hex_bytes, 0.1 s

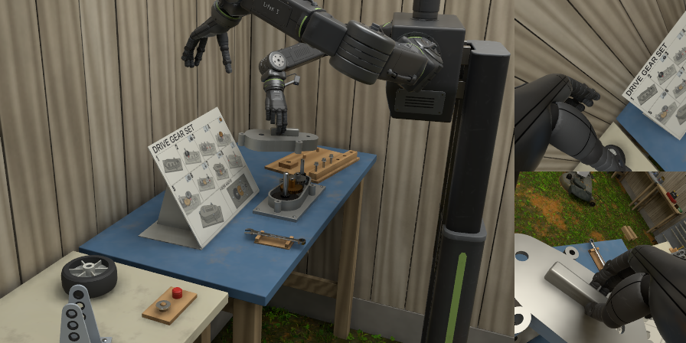R 81 556 1758, -1 100 0, 13 0 -99, 10, tips 12 28 104, 21 51 105, 5 51 106, -9 36 47, -18 35 43. L -94 279 1338, 0 100 0, 79 0 -61, 81, tips 13 10 103, 18 -89 104, 3 -90 105, -11 -90 102, -24 -88 86. Base. Camera 782, 1 37 93, 100 -2 0

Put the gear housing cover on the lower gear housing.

81F82082D7FF7FD719FFF800800800800800800800800800800800800800800800800800800800800800000800800800800800800800800800800800800800800800800800800
